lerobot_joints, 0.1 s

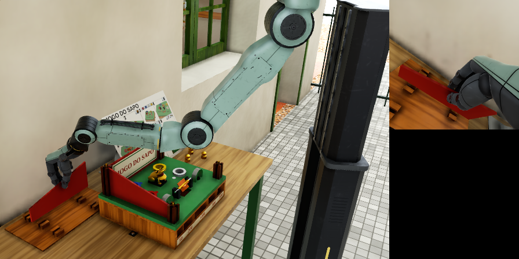R joints -4 30 64 -20 -62 34, 779 3 124, 0 0 -100, 90 -43 0, 1, tips 20 46 148, 30 66 150, 8 66 150, -14 48 73. Torso joints 779. Base. Camera 268 1071 857, 5 -91 -42, -100 -7 4
{"j1.pos": -3.9, "j2.pos": 30.2, "j3.pos": 64.0, "j4.pos": -19.6, "j5.pos": -62.0, "j6.pos": 33.6, "grip.pos": 1, "thumb_x.pos": 19.5, "thumb_y.pos": 45.9, "thumb_z.pos": 148.4, "index_x.pos": 30.4, "index_y.pos": 65.6, "index_z.pos": 150.1, "middle_x.pos": 7.8, "middle_y.pos": 66.1, "middle_z.pos": 149.6, "ring_x.pos": -13.5, "ring_y.pos": 48.4, "ring_z.pos": 73.5, "t1.pos": 779.5, "forward.pos": 0.0, "left.pos": 0.0, "turn_left.pos": 0.0}

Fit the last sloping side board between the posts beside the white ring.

{"j1.pos": -3.2, "j2.pos": 30.0, "j3.pos": 72.1, "j4.pos": -16.7, "j5.pos": -68.7, "j6.pos": 27.6, "grip.pos": 0, "thumb_x.pos": 20.8, "thumb_y.pos": 61.6, "thumb_z.pos": 143.2, "index_x.pos": 28.7, "index_y.pos": 56.9, "index_z.pos": 147.0, "middle_x.pos": 7.2, "middle_y.pos": 58.6, "middle_z.pos": 146.2, "ring_x.pos": -13.6, "ring_y.pos": 49.4, "ring_z.pos": 71.3, "t1.pos": 779.5, "forward.pos": 0.1, "left.pos": 0.0, "turn_left.pos": 0.0}
